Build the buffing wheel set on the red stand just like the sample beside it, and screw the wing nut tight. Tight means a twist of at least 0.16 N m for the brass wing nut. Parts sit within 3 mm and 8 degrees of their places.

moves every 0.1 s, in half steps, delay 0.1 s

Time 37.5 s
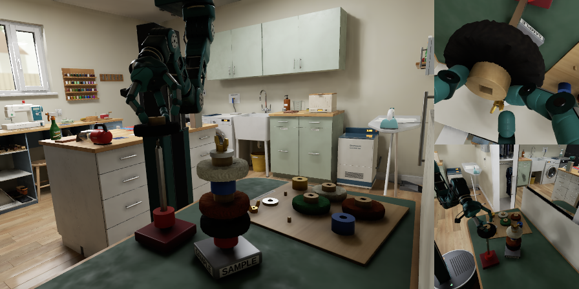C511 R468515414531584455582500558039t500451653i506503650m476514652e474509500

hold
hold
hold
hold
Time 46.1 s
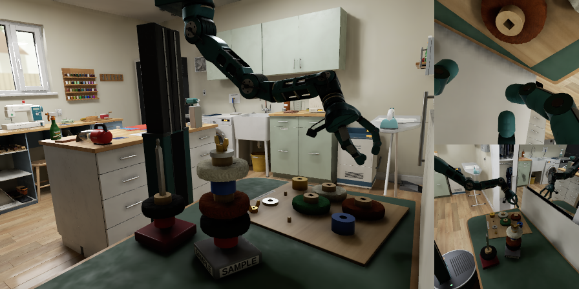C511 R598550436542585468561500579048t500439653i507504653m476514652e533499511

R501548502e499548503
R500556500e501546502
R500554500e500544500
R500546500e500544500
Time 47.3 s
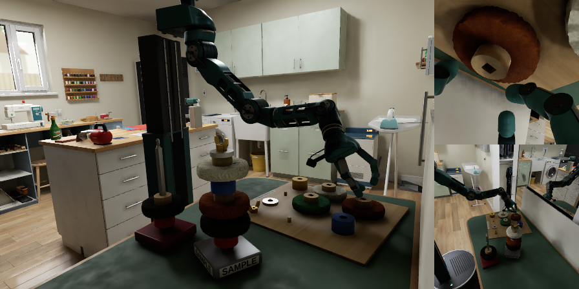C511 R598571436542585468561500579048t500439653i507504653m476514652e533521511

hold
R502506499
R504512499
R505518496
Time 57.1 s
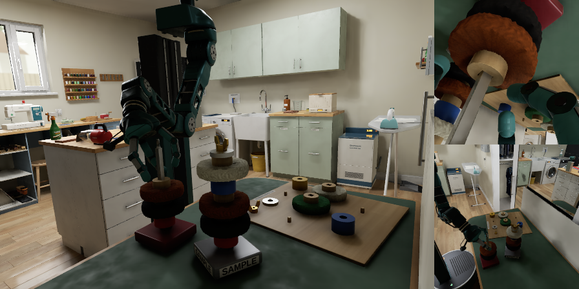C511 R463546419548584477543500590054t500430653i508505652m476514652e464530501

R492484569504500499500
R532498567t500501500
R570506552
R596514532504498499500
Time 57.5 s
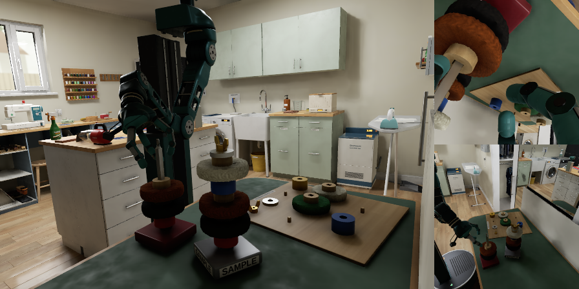C511 R463543433549584478543498590053t500431653i507504652m476514652e466535509

R607516510
R610518496503498501500
R610518490501496502500
R608516486
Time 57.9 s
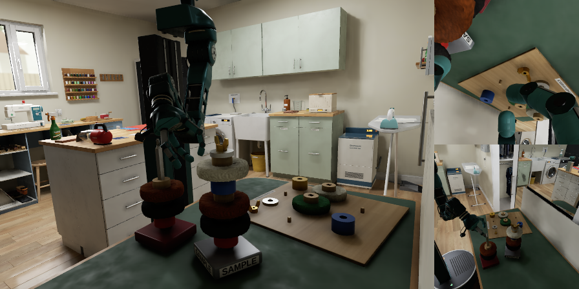C511 R482545435549585480543497590053t500431653i507504652m476514652e474538512

R609518484502498499500
R608518480500498500500
R607518478500496500500
R607520476
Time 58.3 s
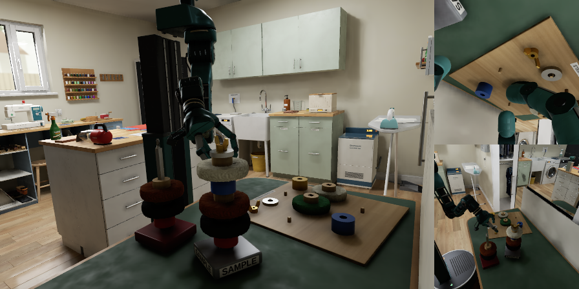C511 R504549432549585482541496591053t500431653i507504652m476514652e484539511

R606520474500496500500
R606522474
R605522472498496501500
R605524472
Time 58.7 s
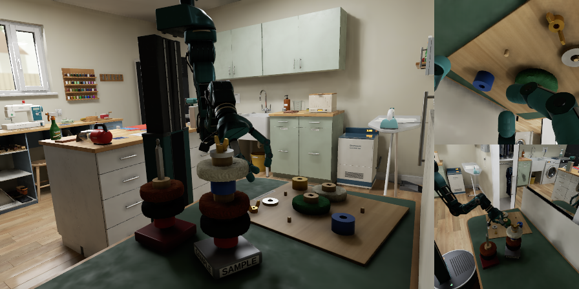C511 R529554426549586483538496592053t500431653i507504652m476514652e496536508

R605524472498496501500
R605528472497496499500
R601530472496496500500
R599536474496496500500
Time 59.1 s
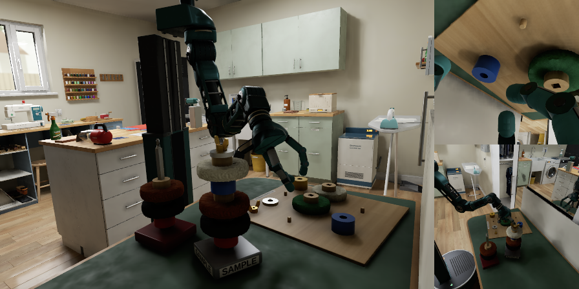C511 R548559421549586484536497593053t500431653i507504652m476514652e503532504

R596542476497494499500
R581550482497494499500
R561552487496496500500
R536544495
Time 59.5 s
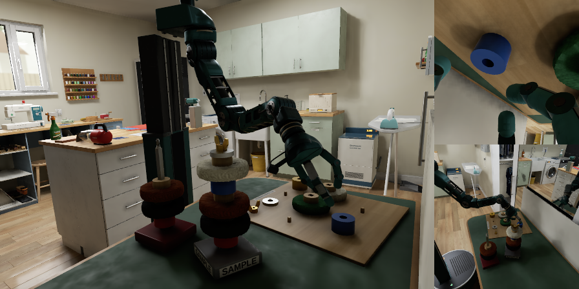C511 R567567416550585485532499595053t500431653i507504652m476514652e513525499

R516530498497498499500
R504514499
hold
hold
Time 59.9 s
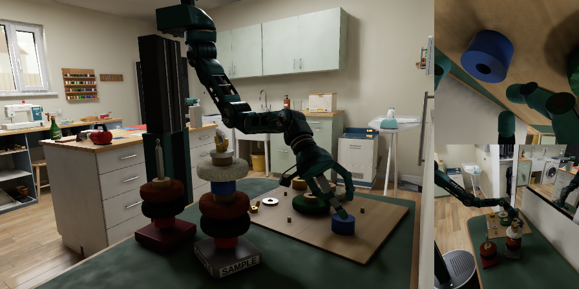C511 R572574415550585484530500595053t500431653i507504652m476514652e515523498

hold
R502506499
R506512498
R507522497
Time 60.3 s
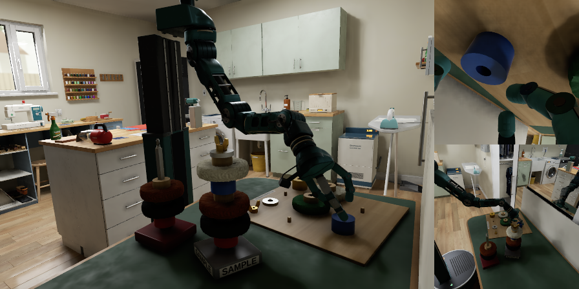C511 R573575415550585484530500595053t500431653i507504652m476514652e516523498

R509530496
R505532496
R502528495
R499520496
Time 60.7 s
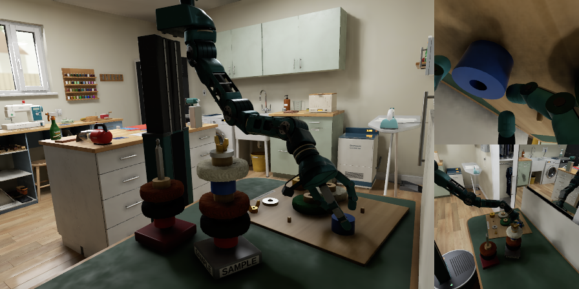C511 R574582414550585484530500595053t500431653i507504652m476514652e517520496

R499510496
hold
hold
R500500500
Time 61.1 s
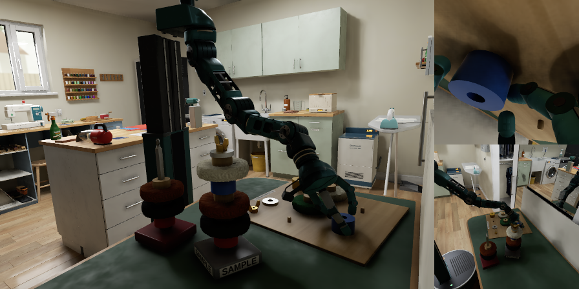C511 R574583413550585484530500595053t500431653i507504652m476514652e517519495

hold
Rt500511501i495497497
Rt500515501
Rt500515501
Rt500515500i497498497
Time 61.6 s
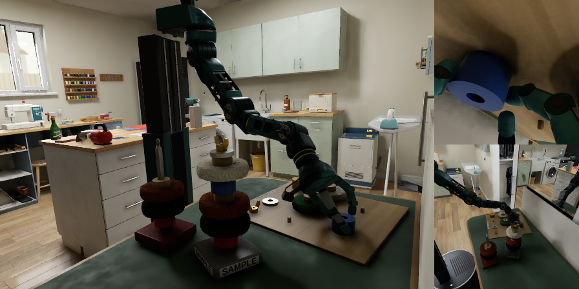C511 R574583413550585484530500595044t500441654i505503651m476514652e517519495

Rt500515499i495497496
Rt500515499i493496495
Rt500515499
Rt500515499
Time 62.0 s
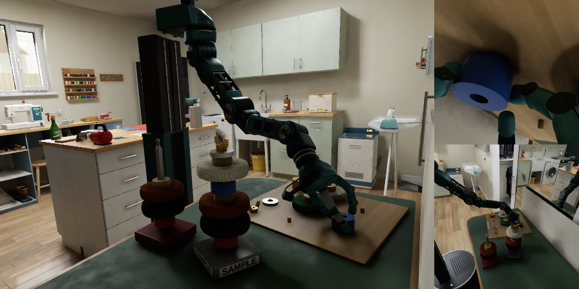C511 R574583413550585484530500595044t500444654i507504651m476514652e517519495

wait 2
R500492500
R498480501
R498456501
R494438500500502500500
R481422501
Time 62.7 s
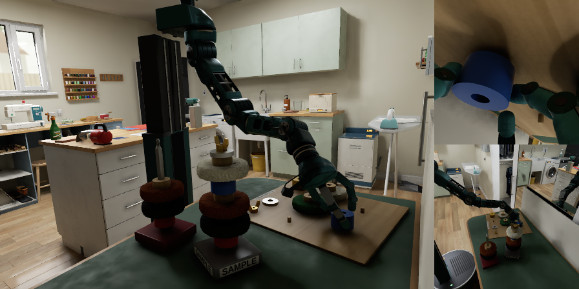C511 R573579414550585484530500595044t500445653i508504651m476514652e517521496

R463414504
R444412504503500501500
R429416506503502501500
R419420506
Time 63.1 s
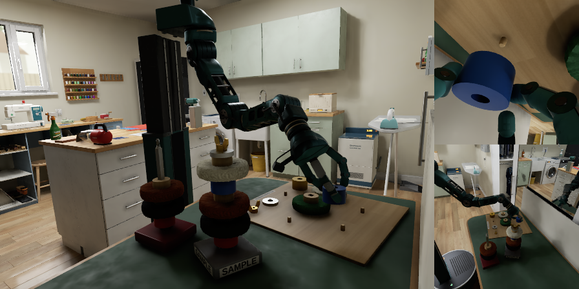C511 R567562414550585484531500595044t500445653i508504651m476514652e513524498

R410426505502502499500
R405430504
R401436504503502501500
R399442505
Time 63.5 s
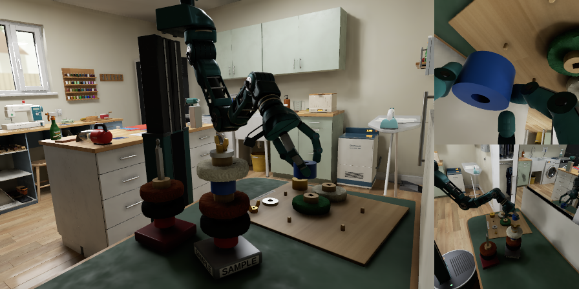C511 R549546415550585483533499594044t500445653i508504651m476514652e505526497

R398444503502500499500
R396446504502500499500
R396448502
R394450502502502499500
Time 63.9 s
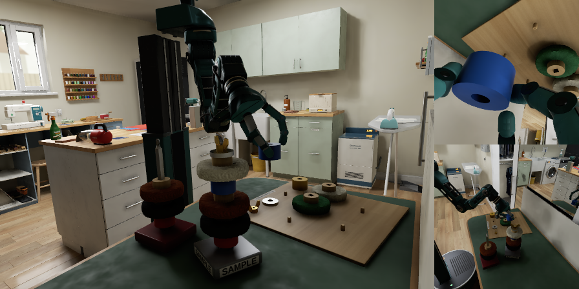C511 R528535416550585484534498594044t500445653i508504651m476514652e496526494

R394454502
R392456503
R392458503
R392462503502502499500
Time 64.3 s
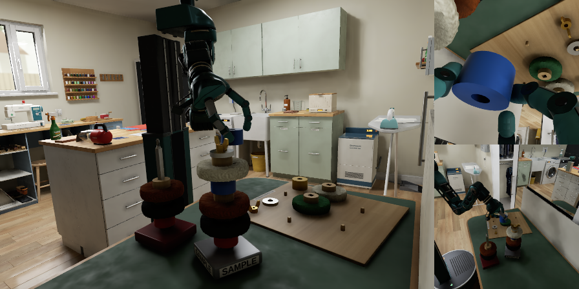C511 R504524417550585484534497594044t500445653i508504651m476514652e481522489

R389464502
R389470500
R390474499500502500500
R403490499
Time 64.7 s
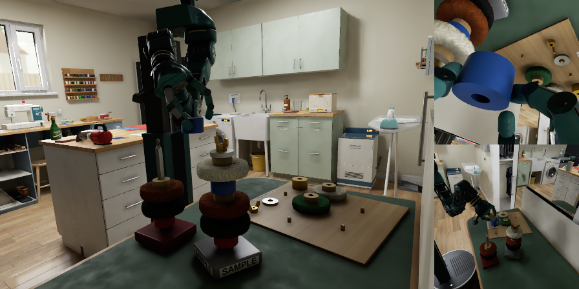C511 R481518417550585484535496594044t500445653i508504651m476514652e467516486

R418502497
R447510495501500502500
R473514497
R493510498
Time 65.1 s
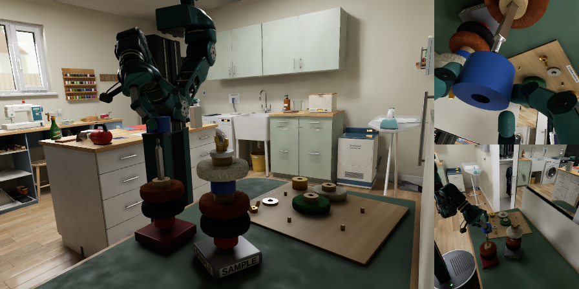C511 R467518417550585484536496593044t500445653i508504651m476514652e461514487

R500504500500502500500
hold
hold
hold
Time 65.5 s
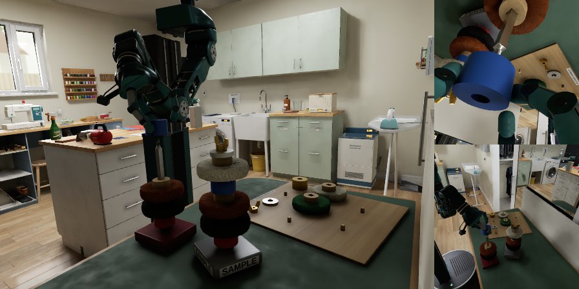C511 R466519417550585484537496593044t500445653i508504651m476514652e461515487

hold
R501500502
hold
R501500502
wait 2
R500502500502498499500
R500506500504498499500
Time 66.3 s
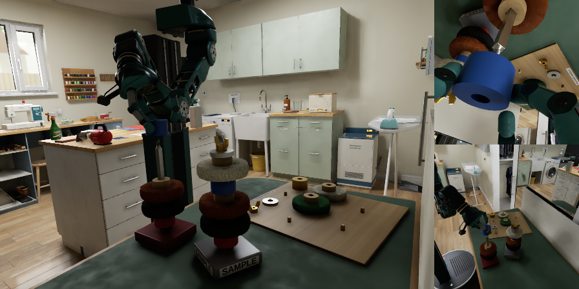C511 R466519417550585484537496593044t500445653i508504651m476514652e461515487

R499516498504498499500
R499524498502498499500
R500532500
R500538500
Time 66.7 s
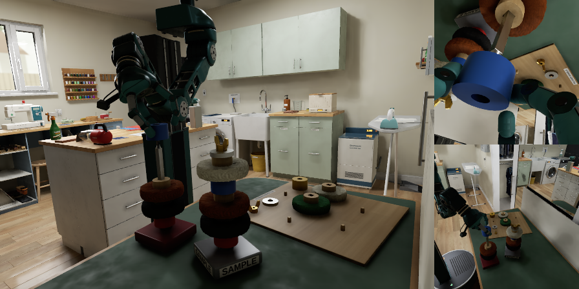C511 R466522417551585487535494593044t500445653i508504651m476514652e461515487

R501546502500500500500
R501556502
R500566500
R500572500
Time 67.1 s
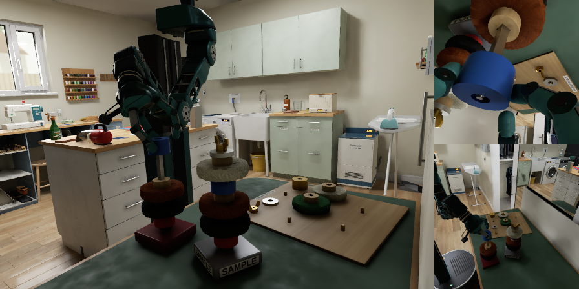C511 R466533417551585487535493594044t500445653i508504651m476514652e462521492

R500564500
R500548500
R500528500
R501514502
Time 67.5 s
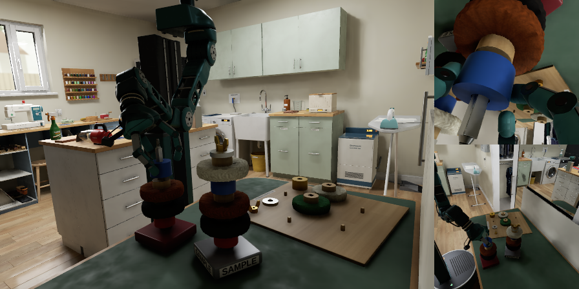C511 R466544417551585487535493594044t500445653i508504651m476514652e464524495

hold
hold
R500500500
hold
Rt500490500i498499501
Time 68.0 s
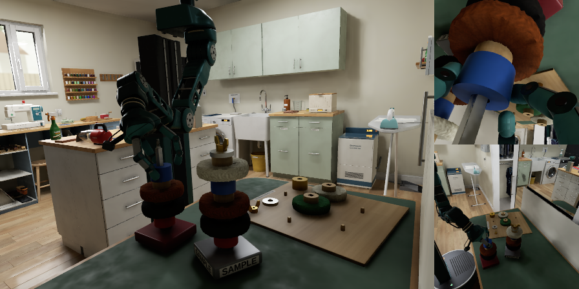C511 R466546417551585487535494594044t500445653i508504651m476514652e464525496

Rt500488499i496498500
Rt500488499
Rt500492498i498499500
Rt500499500i500500501
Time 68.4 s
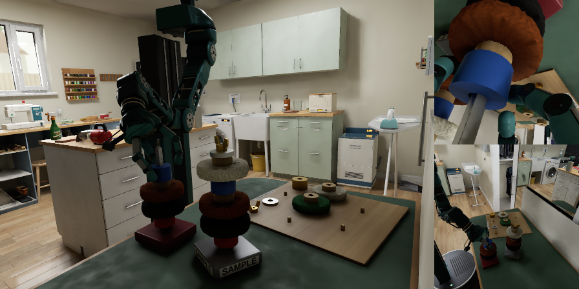C511 R466546417551585487535493594050t500433653i505503652m476514652e464525496

Rt500503500i501501501
Rt500504501i503502501
Ri504502500
Ri504502500
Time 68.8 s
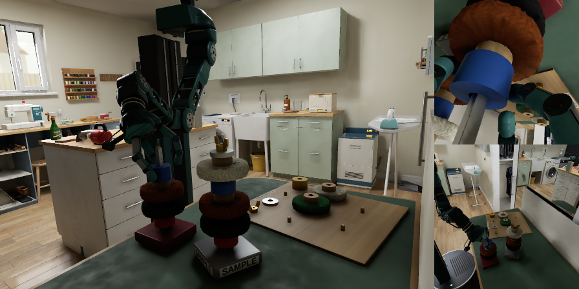C511 R466546417551585487535494594051t500435653i508505653m476514652e464525496

Rt500501500i500500499
Rt500502500
Rt500503500i498499500
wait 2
R499496503
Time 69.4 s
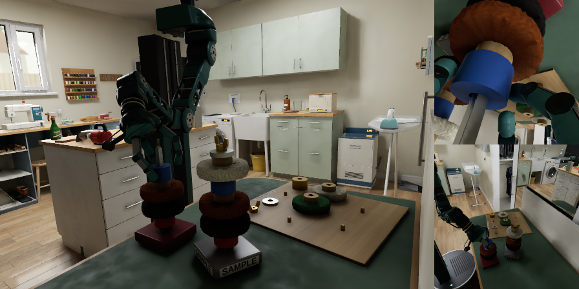C511 R466546417551585487535494594049t500438653i508504653m476514652e464525496

R498490505
R491476510
R482464515
R468458527500502500500
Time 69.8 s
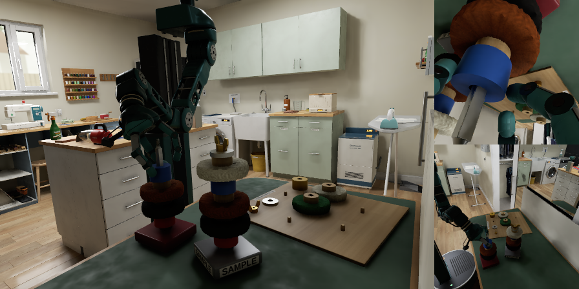C511 R465543418551585487535494594049t500438653i508504653m476514652e463525496

R459458539502504499500
R475464552502512499500
R504474561503520501500
R550490562503524503500
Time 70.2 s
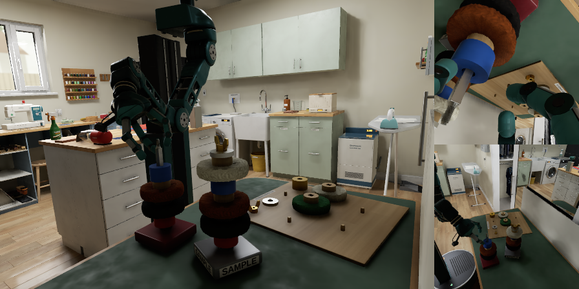C511 R459535427550585484541493591049t500438653i507504653m476514652e459525497

R584500558503522503500
R606508551503520501500
R611512543503518501500
R611516539503516501500
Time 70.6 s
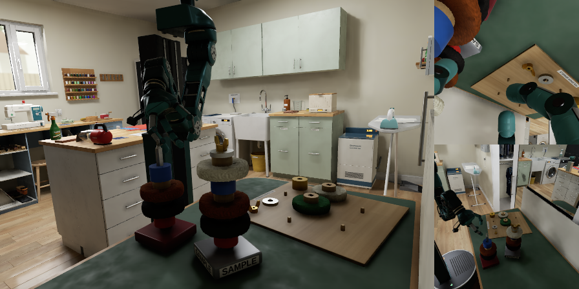C511 R478535439545586477556493582049t500438653i507504653m476514652e473535507

R611518537503514501500
R612518534501512502500
R614518533501512502500
R613520531501512502500
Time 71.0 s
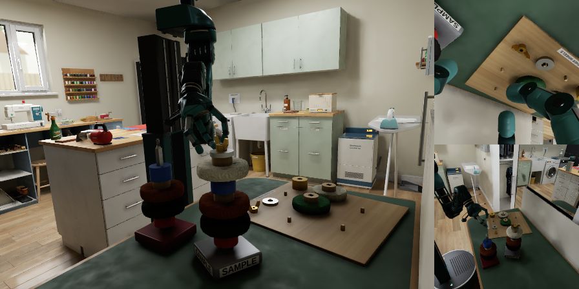C511 R501539446541587473564494576049t500438653i507504653m476514652e487540514

R610522530501512502500
R612524530501512502500
R612524530501512502500
R611524528500510500500
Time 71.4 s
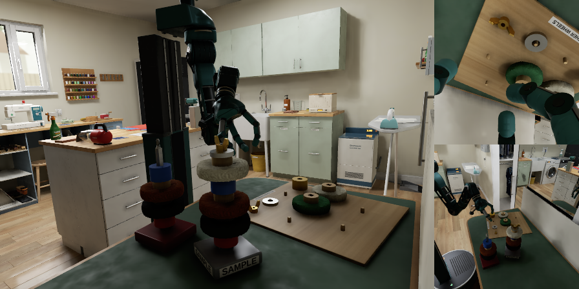C511 R524544452537588470571495570049t500438653i507504653m476514652e498542521

R611526528500510500500
R611528526500510500500
R613528527498510501500
R613530525498510501500
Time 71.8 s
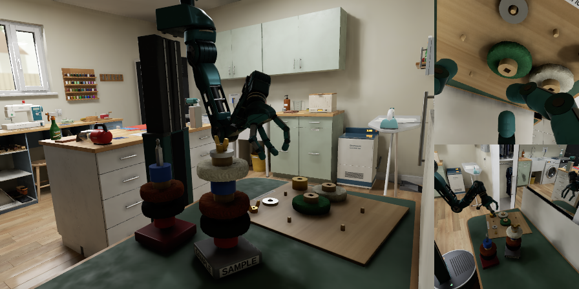C511 R544549456534588467575495565049t500438653i507504653m476514652e505542524

R611530526498510501500
R608534525498510501500
R608536525498510501500
R606542524496510500500
